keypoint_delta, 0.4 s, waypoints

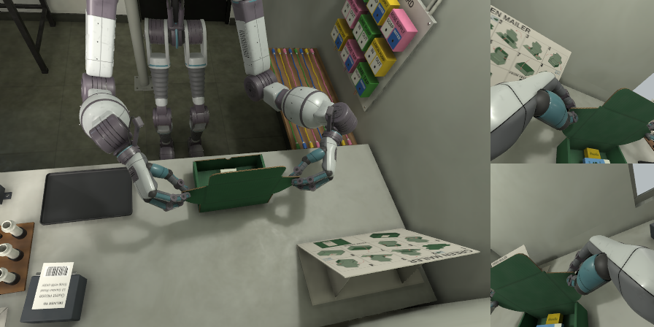R -45 812 362, 88 47 -1, -2 0 -100, 0, tips 22 52 151, 29 68 153, 5 70 153. L 294 816 435, -81 47 -35, -39 0 92, 0, tips 21 -50 153, 28 -66 154, 7 -67 154. Base. Camera 1005, 14 86 50, 99 -16 0

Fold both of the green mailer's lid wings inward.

R507501539500500465494500465t504527487i500483493m501490495 L479501532514500467520500470t504467484i501523489m500513494 B500500500
